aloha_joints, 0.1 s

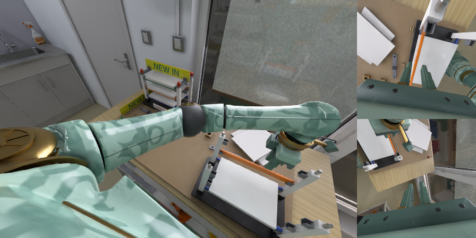R joints 95 59 -65 120 -141 125 102, 445 -272 433, 42 0 -91, 91 2 42, 16. L joints 72 -9 -71 66 106 -125 27, 453 -92 216, 0 -1 -100, -100 -8 0, 24. Torso joints 450. Base. Head 34 45. Camera 100 46 640, 58 40 -71, 57 -82 0
[1.263, -0.156, -1.235, 1.151, 1.854, -2.186, 0.477, 0.22, 1.666, 1.035, -1.126, 2.098, -2.459, 2.189, 1.788, 0.14, 0.450, 0.000, 0.000, 0.000, 0.601, 0.785]

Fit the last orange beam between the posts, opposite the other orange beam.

[1.306, -0.157, -1.232, 1.159, 1.919, -2.223, 0.515, 0.22, 1.666, 1.035, -1.126, 2.098, -2.459, 2.189, 1.788, 0.14, 0.450, 0.000, 0.000, 0.000, 0.601, 0.785]
